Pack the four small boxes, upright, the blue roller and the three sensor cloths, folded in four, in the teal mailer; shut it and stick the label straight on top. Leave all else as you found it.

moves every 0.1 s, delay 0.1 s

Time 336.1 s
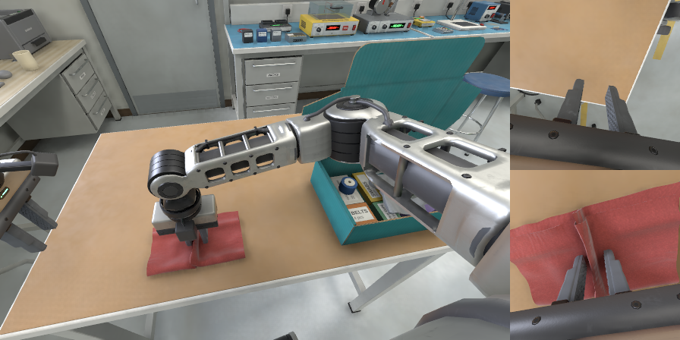C546 R469616308499600501598501518025e539550320 L412587294500600500518500402030e375522233 E483546

hold
hold
hold
R501503500499500500493
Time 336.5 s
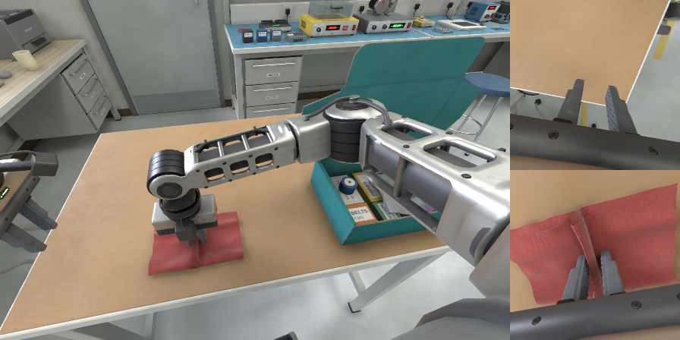C546 R469616308500600501598500518017e539550320 L412587294500600500518500402030e375522233 E483546

hold
hold
R501503500500500499495
R501503500500500499495
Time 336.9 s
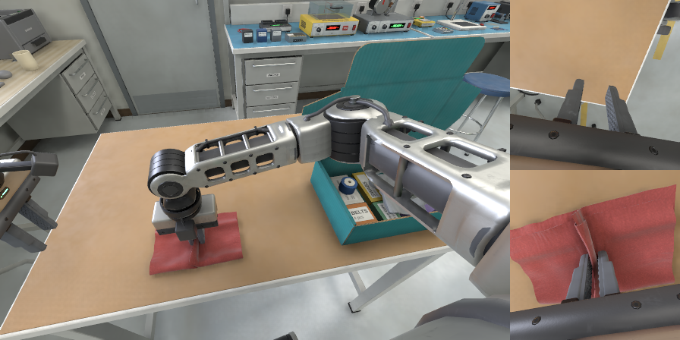C546 R469616308500600500598500518004e539550320 L412587294500600500518500402030e375522233 E483546

hold
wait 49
R501499499
R501493500
R500485500
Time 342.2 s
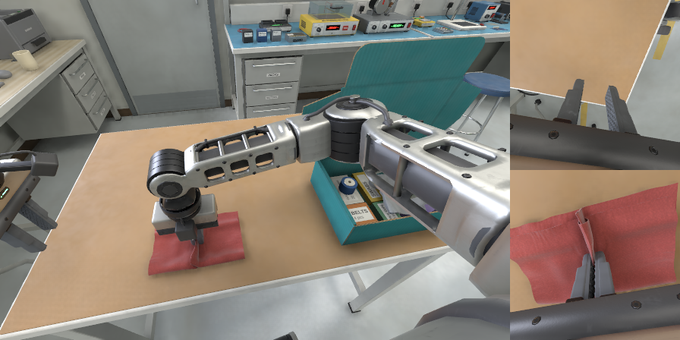C546 R469615307500600500598500518004e539550320 L412587294500600500518500402030e375522233 E483546

R500480500
R500478500
R500477500
R500474501
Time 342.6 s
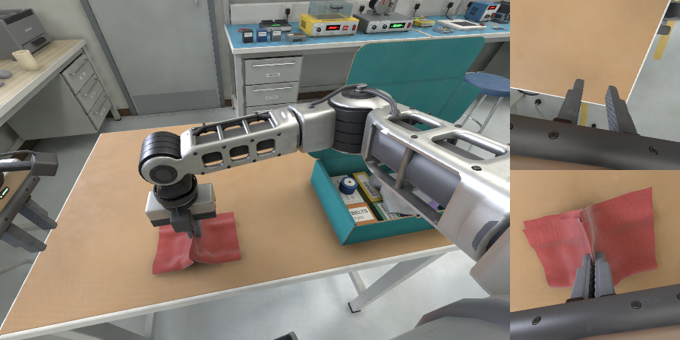C546 R469607307500600500598500518004e539546321 L412587294500600500518500402030e375522233 E483546

R502471502
R503469502
R502469502e504482503
R503469503e502481502
